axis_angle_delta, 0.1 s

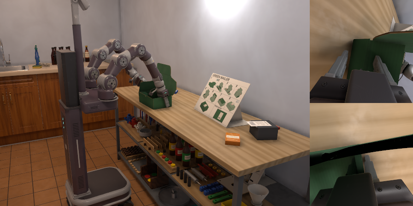R 536 -135 22, 29 -11 -95, 0 -99 12, 19. L 526 160 94, 42 -65 -63, -1 -70 72, 66. Base. Camera -478 -1796 602, 46 84 -28, 88 -48 -1

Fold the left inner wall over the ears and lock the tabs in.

right position: 0.2 -0.3 -0.9; rotation: -0.93 -0.36 -0.10 1.4; gripper: 1.6
left position: 0.1 -2.5 -0.2; rotation: 0.06 0.73 -0.68 2.9
base: 0.0 0.0 0.0
